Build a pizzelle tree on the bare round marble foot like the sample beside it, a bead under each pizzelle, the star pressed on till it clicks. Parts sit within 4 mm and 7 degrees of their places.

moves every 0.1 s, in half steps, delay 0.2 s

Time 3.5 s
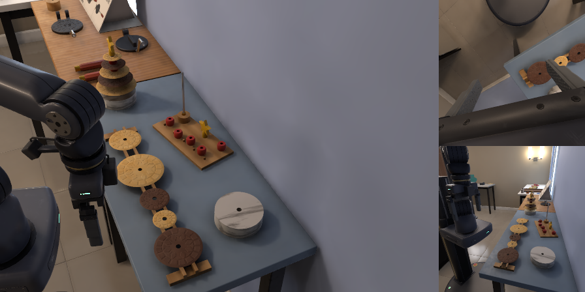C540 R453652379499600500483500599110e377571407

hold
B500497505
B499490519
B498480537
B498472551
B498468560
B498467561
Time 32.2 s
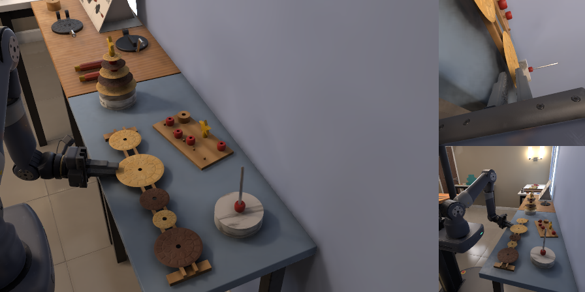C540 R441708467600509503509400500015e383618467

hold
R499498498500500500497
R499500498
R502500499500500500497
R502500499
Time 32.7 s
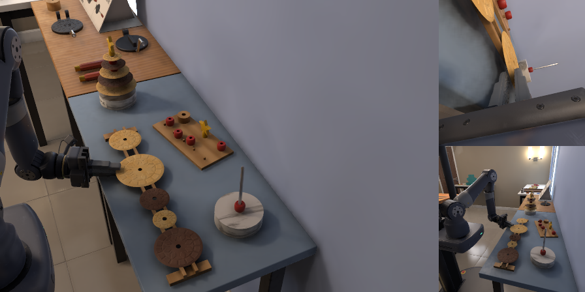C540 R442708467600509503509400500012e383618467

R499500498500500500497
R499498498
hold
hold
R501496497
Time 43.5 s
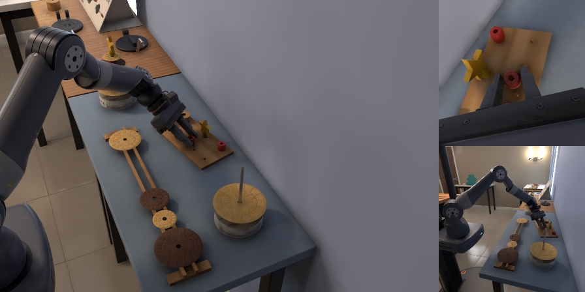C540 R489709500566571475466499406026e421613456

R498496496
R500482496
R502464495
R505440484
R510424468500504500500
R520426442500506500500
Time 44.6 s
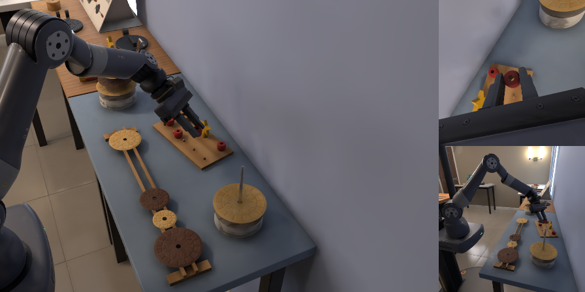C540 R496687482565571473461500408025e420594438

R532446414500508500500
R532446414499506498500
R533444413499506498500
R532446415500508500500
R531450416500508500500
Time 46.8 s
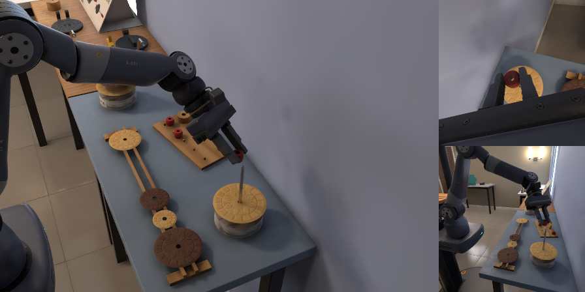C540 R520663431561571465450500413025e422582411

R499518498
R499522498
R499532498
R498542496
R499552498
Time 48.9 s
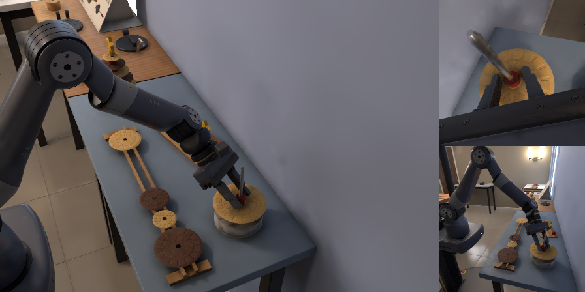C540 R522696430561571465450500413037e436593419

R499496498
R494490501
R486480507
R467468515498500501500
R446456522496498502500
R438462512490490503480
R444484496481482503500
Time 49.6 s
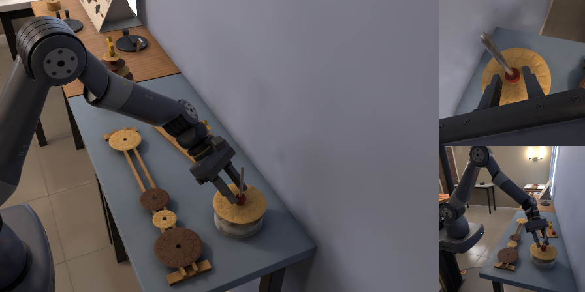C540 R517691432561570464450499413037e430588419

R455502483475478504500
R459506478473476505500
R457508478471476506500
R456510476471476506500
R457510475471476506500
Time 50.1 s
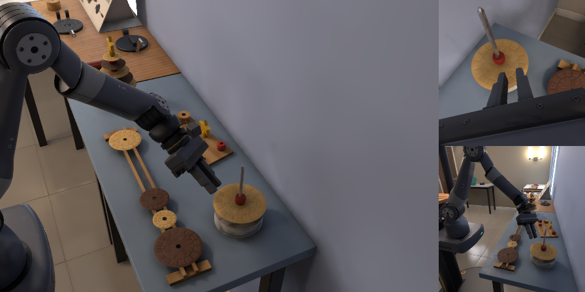C540 R504688430566565462467479408017e422584418

R458508477473476505500
R458508477473478505500
R457508478473478505500
R457508478473476505500
R457510478471476506500
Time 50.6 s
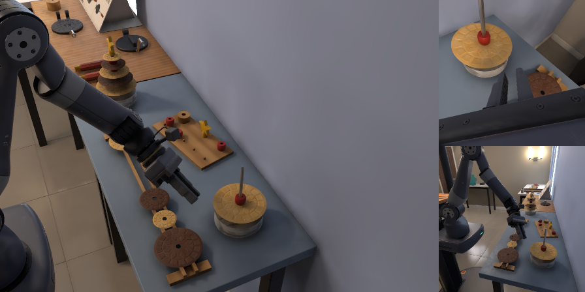C540 R492690424571559461490454412017e418582418

R457510478471476506500
R457510478473476505500
R457510478473476505500
R458510479471476506500
R458510479471476506500
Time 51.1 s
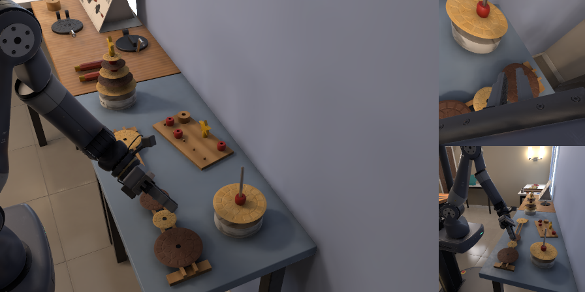C540 R480693418577553464512433427017e416582419

R457510478473478505500
R457510478473476505500
R458510479471476506500
R463514481474476507500
R473522483473476505500
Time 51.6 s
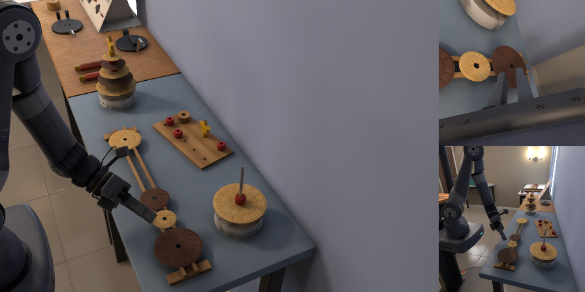C540 R467696412583548470532417455017e414583424

R486528487473478505500
R501532493473478505500
R506530495478480505500
R507524496484486504500
R504514498492492502500
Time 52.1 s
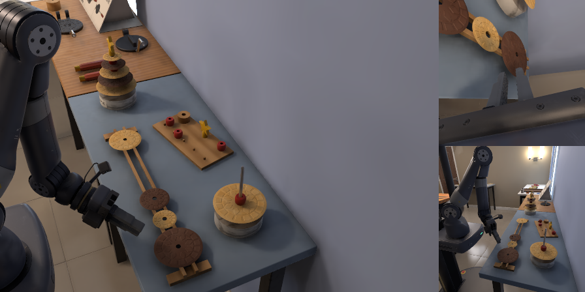C540 R464702410586545476542411482017e423593435

hold
hold
R501500497
hold
hold
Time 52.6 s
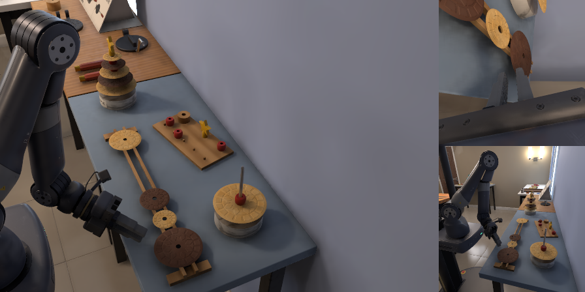C540 R465705409586545478544411489017e425596436

hold
hold
R500500500
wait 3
R509506495
R519514493
R525516491
R527514491
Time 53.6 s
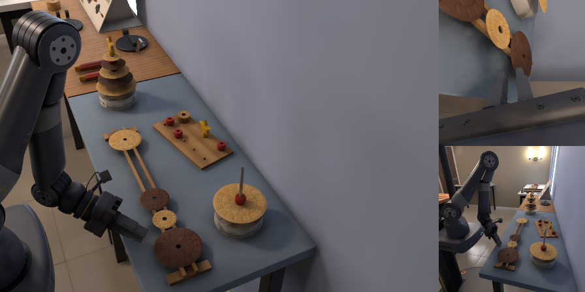C540 R466706409586545478544411489017e429598436

R527508491
R525502491
R521498493
R519498493499500498500
R511500494
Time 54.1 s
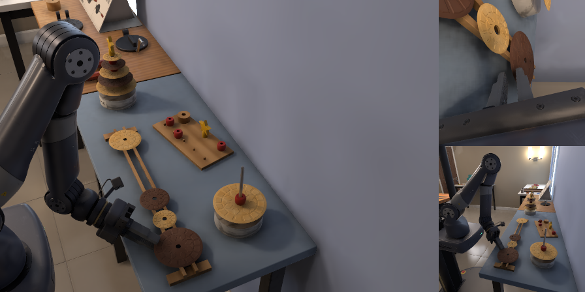C540 R473709407586546478544411488017e436599431

hold
hold
R500498500500500500497
hold
R499500498500500500497
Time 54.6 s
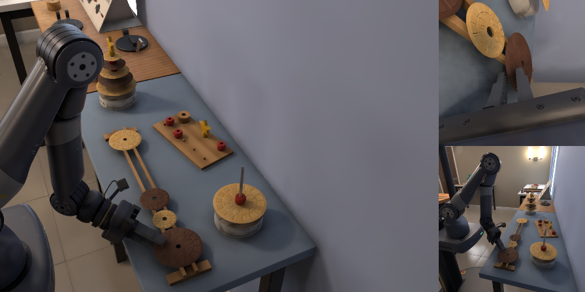C540 R475709407587545478543411489014e437599430

hold
R499500498501500502497
hold
R499500498500500500500
R499498498499500498500
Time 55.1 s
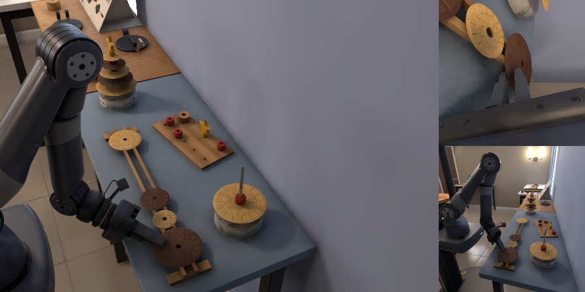C540 R475709407587545478544411489011e437599430

R500494500500500496500
R500488500498500492497
R501486497496500488500
R501486497498500488500
R501484497498500488500
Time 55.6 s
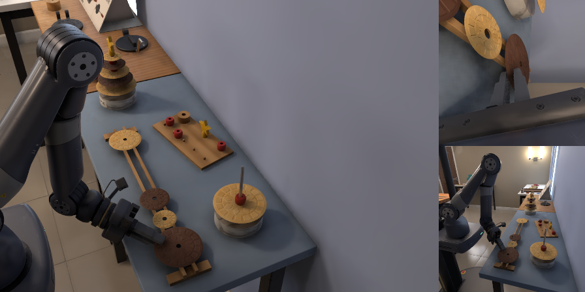C540 R475707407589540478539408491009e437601433

R499484498498500488497
R499484498498500488500
R499486498496502488500
R499482498497502490500
R492460502499500494500
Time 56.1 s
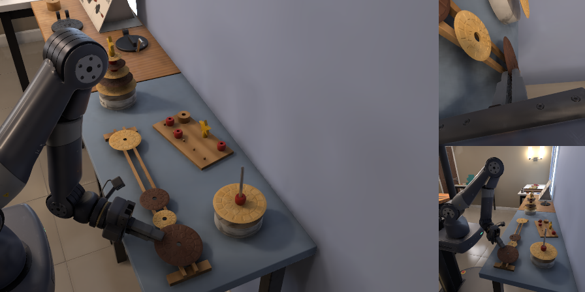C540 R475702406593527476526404494003e438605437

R489434506
R498416514499502498500
R515406524501504497500
R530408532500504496500
R542414537498504496500
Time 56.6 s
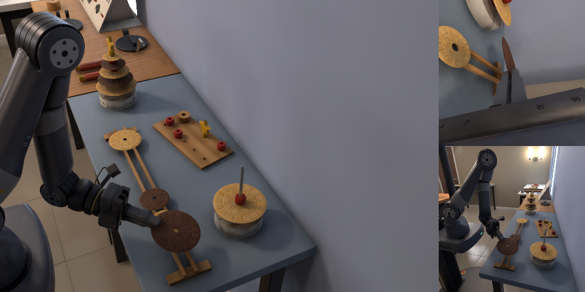C540 R475687409594523475523403494003e420586424

R549418542498506496500
R553422545500506496500
R557432549500504496500
R562440553497504495500
R566456558498504496500
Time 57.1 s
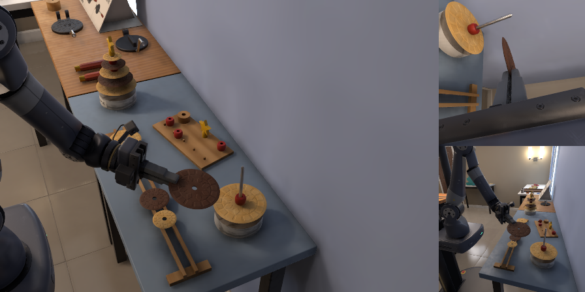C540 R490663422593520470519402494003e408577411

R569472559498504496500
R564494541
R550512519500502496500
R538518503
R527518495
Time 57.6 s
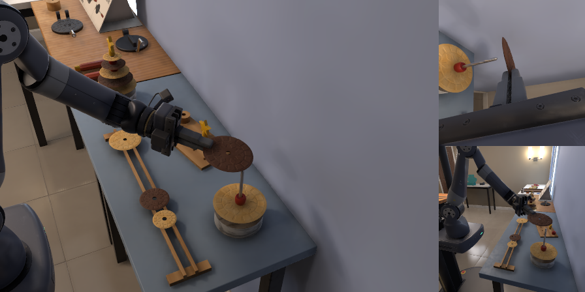C540 R506658435593517467516401495003e416581417

R512510494500500500500
R503502496
hold
hold
hold
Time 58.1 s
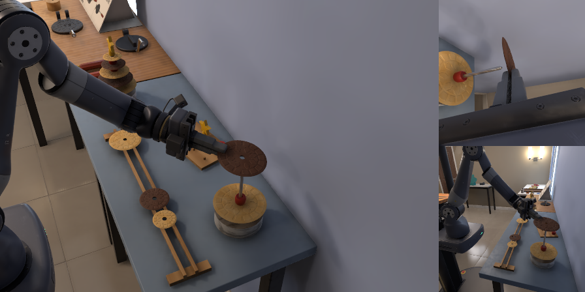C540 R510661434593516466515401495003e419583419

R503508496
R503516494
R504520495
R501518497
R501516497
R499518498
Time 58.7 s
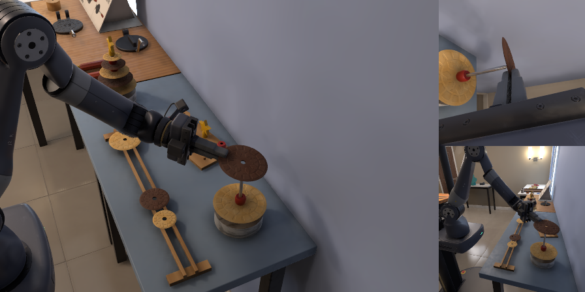C540 R511665434593516466515401495003e422585421

R499526498
R499536498
R499544498
R499546498
R499552498
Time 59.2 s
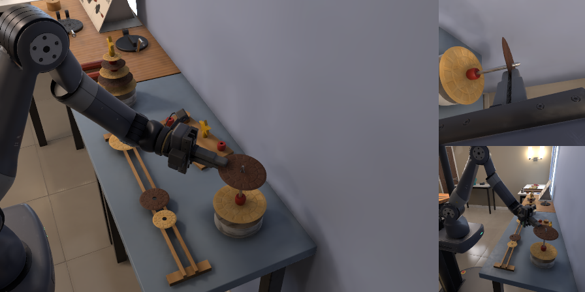C540 R511673434593516466515401495003e426590425

R500556500
R500554500
R499546498
R498532496
R499518498
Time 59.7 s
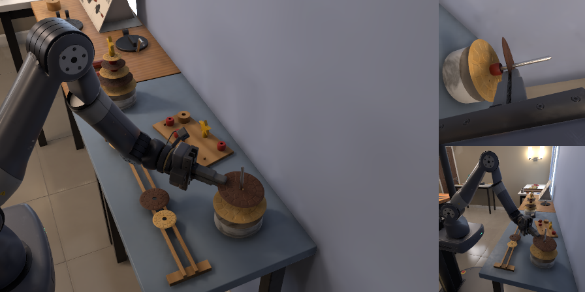C540 R511688434593516466515401495003e434599433

R499508498
hold
hold
R499500498500500500511
hold
hold
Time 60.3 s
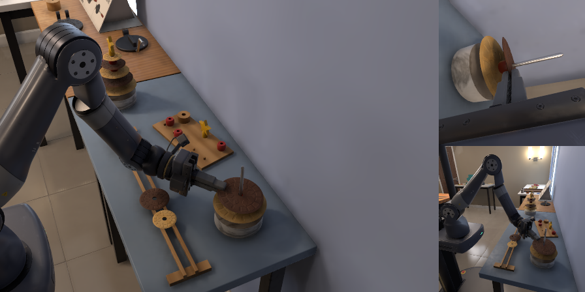C540 R511690434593515466515401495003e436601434

hold
hold
R501498497
R496500500
R486504503
R472502508
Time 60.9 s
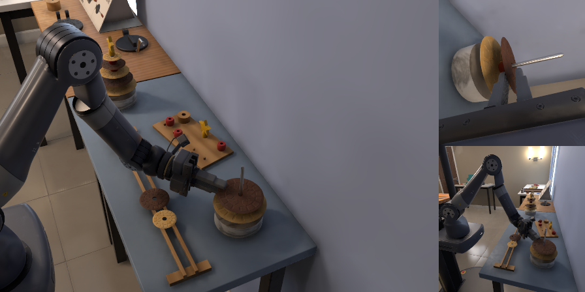C540 R511690434593516466515401495014e435601434

R459492512
R457482522505502502522
R468480535516504505500
R484486542526506507500
R498498544531506507500
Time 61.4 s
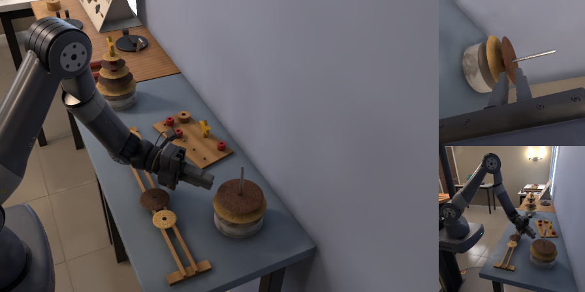C540 R502688441592520466517402487027e428598436

R506506546533506507500
R507508548534506509500
R506506551536506508500
R508506550534506509500
R508506550534506509500
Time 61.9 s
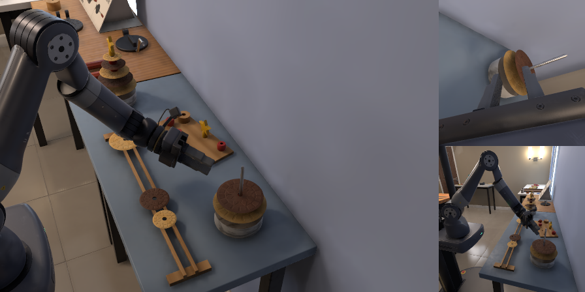C540 R503689453588535468521411459036e424595437

R508506550534506509500
R505506549534506509500
R505506549534506509500
R506506551536506508500
R508506550536506508500
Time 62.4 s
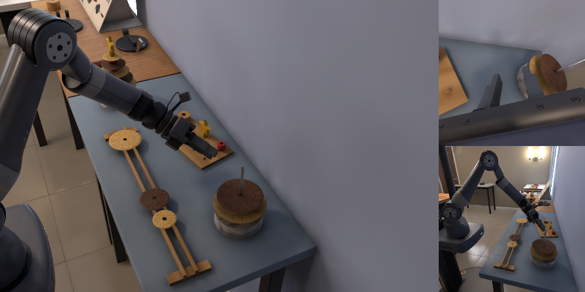C540 R505691467582552477524431432036e424595437

R508506550534506509500
R506506551534506509500
R507504553533508507500
R506502551533508507500
R508506550534506509500
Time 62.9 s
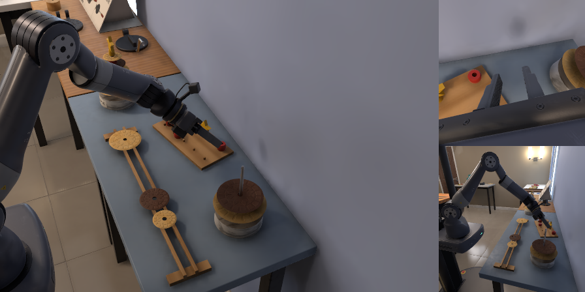C540 R507693484576564491522461411036e425597439

R509508547534506509500
R511514539533506507500
R512522528533506507500
R512524514528504506500
R510518506521502505500
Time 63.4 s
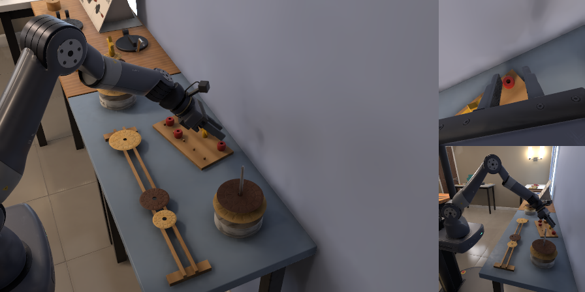C540 R510697494571570506518490402036e428600440

R505510502511502503500
hold
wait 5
R500498496
hold
hold
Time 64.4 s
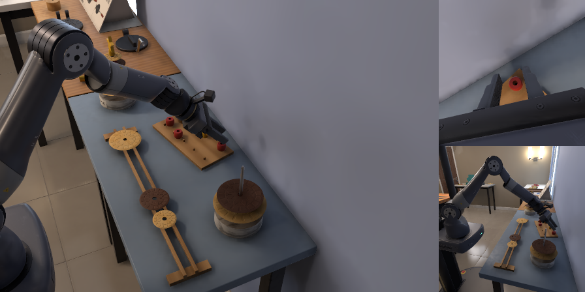C540 R512700495570571511517499401036e430601440

hold
R497510499
R497524499502500499500
R497536499
R499538498
R499528498
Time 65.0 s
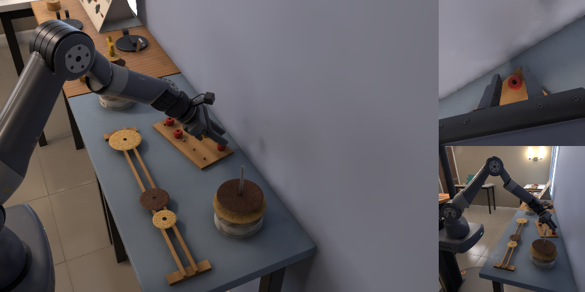C540 R511705495570571512517500401036e431604442

R499516498
hold
hold
hold
R499498498500500500484
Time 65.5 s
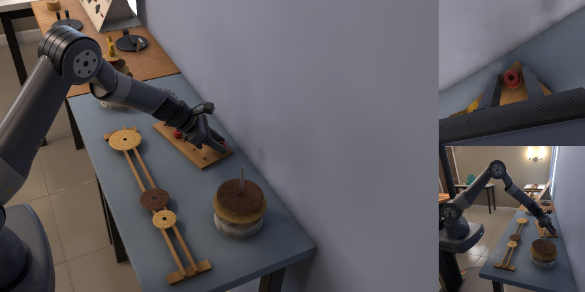C540 R511710495570571512517500401036e433606443

hold
hold
hold
R498490496
R498476496500500500494
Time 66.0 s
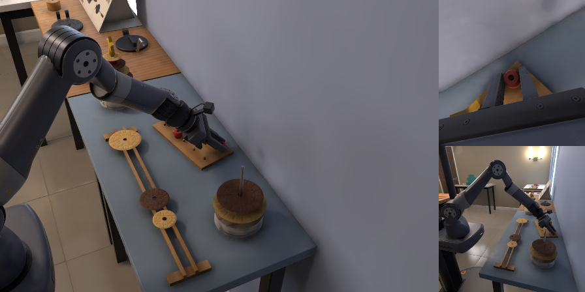C540 R511710496570571512517500401026e433607443

R501452488500502500500
R500426475500506500500
R503416453500514500500
R503426428500522500500
R506434413500528500500
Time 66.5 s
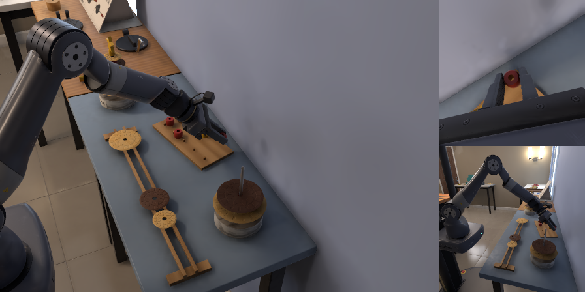C540 R512696490570571508512500401026e428598437

R505436407500530500500
R505438407500530500500
R505438410500530500500
R504436408500532500500
R504436408500532500500
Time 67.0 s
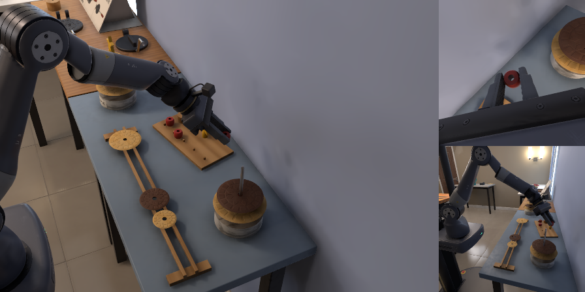C540 R513677464570571487482500402026e423587424

R504438408500530500500
R505440410498528501500
R502454418498526501500
R502476431500522500500
R503494444500516500500
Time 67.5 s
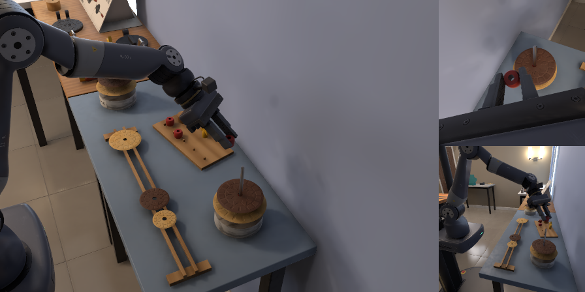C540 R515663443564571471459500409026e418581413

R501502459500512500500
R501504472500508500500
hold
hold
hold
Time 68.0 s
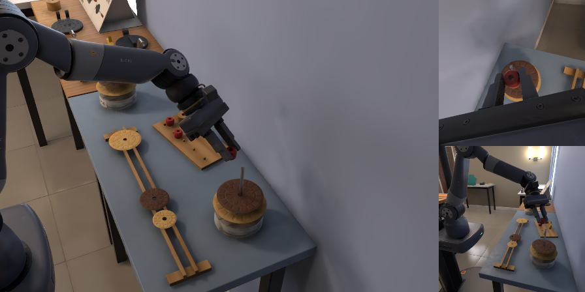C540 R515663433561571465450500413026e418580411

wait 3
R498500501
hold
R499498498
hold
R503498496
R513500491
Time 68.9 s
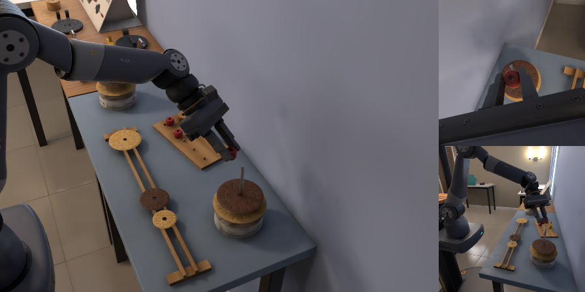C540 R515663434561571465450500413026e419580411

R525500483
R530502480
R528504481
R519508488499500498500
R506514495
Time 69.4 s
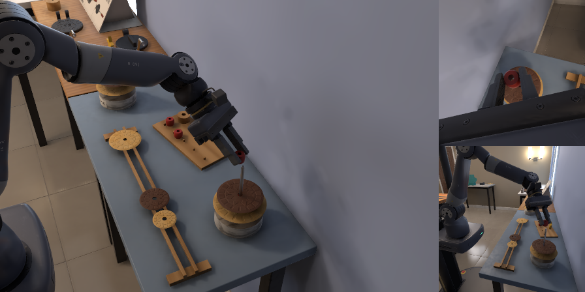C540 R521663430561571465450500413026e422582410

R499520498
R499524498
R499534498
R498544496
R499554498
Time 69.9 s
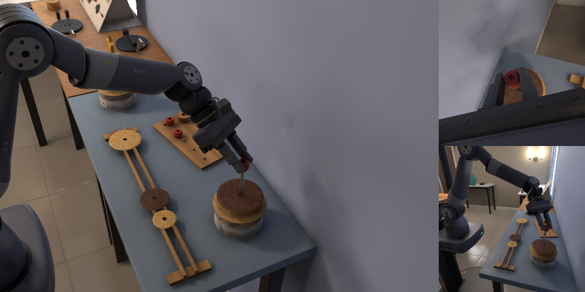C540 R522670430561571464450500413026e425583412

R499562498
R499562498
R497556499
R499540498
R499524498
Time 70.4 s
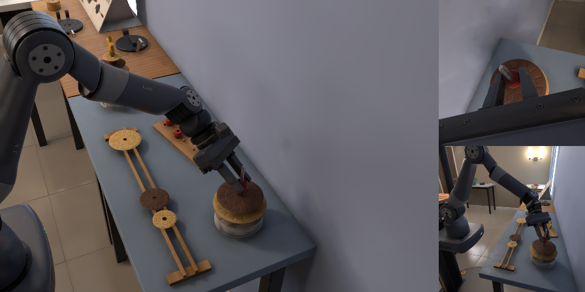C540 R522686429561571464450500413026e432588416

R499510498
hold
hold
R499500498500500500511
hold
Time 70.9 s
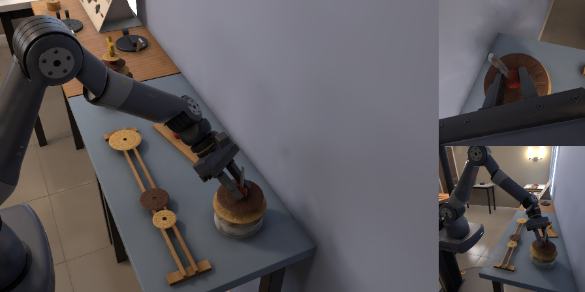C540 R522689430561571464450500413026e433590417

R499498498
hold
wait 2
R492490502
R483478507
R465466519
